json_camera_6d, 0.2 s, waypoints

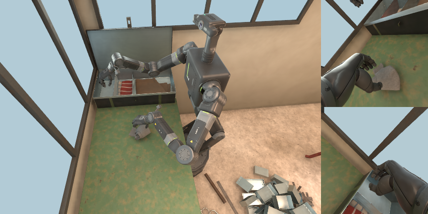R -397 -163 1266, -7 65 76, -95 19 -24, 17, tips 15 31 124, 21 63 125, 4 63 125, -13 63 122, -27 65 110. L -133 129 1222, -6 61 79, 90 38 -23, 55, tips 15 -12 124, 21 -82 125, 4 -82 125, -13 -83 121, -28 -85 110. Base. Camera 1933, 0 -64 -77
{"right": {"position": [-0.397, -0.163, 1.266], "rotation": [0.300, 0.735, -0.607, -0.952, 0.186, -0.245], "gripper": 0.017, "thumb": [0.015, 0.031, 0.124], "index": [0.021, 0.063, 0.125], "middle": [0.004, 0.063, 0.125], "ring": [-0.013, 0.063, 0.122], "little": [-0.027, 0.065, 0.110]}, "left": {"position": [-0.133, 0.129, 1.222], "rotation": [0.439, -0.696, 0.567, 0.896, 0.381, -0.227], "gripper": 0.055, "thumb": [0.015, -0.012, 0.124], "index": [0.021, -0.082, 0.125], "middle": [0.004, -0.082, 0.125], "ring": [-0.013, -0.083, 0.121], "little": [-0.028, -0.085, 0.110]}, "base": [0.000, 0.000, 0.000]}

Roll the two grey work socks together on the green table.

{"right": {"position": [-0.396, -0.163, 1.266], "rotation": [0.300, 0.735, -0.608, -0.952, 0.186, -0.245], "gripper": 0.017, "thumb": [0.015, 0.031, 0.124], "index": [0.021, 0.063, 0.125], "middle": [0.004, 0.064, 0.125], "ring": [-0.013, 0.063, 0.122], "little": [-0.027, 0.066, 0.110]}, "left": {"position": [-0.128, 0.135, 1.223], "rotation": [0.463, -0.686, 0.561, 0.884, 0.408, -0.231], "gripper": 0.048, "thumb": [0.015, -0.016, 0.124], "index": [0.021, -0.079, 0.125], "middle": [0.004, -0.081, 0.125], "ring": [-0.013, -0.080, 0.121], "little": [-0.028, -0.082, 0.110]}, "base": [0.000, 0.000, 0.000]}
